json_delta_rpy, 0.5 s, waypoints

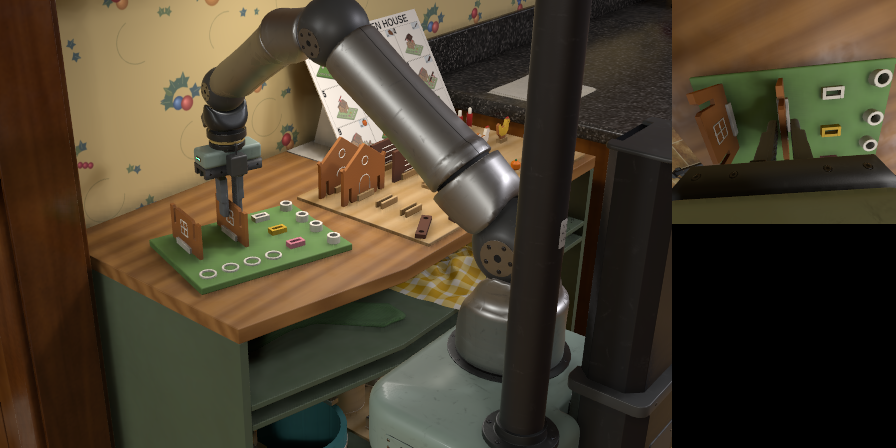R 661 -67 69, 0 0 -100, -28 -96 0, 16. Base. Camera -479 946 748, 60 -68 -43, -75 -66 -1

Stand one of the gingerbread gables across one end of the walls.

{"arm": {"position": {"x": -0.7, "y": -0.6, "z": 16.2}, "grip": 0.13}}
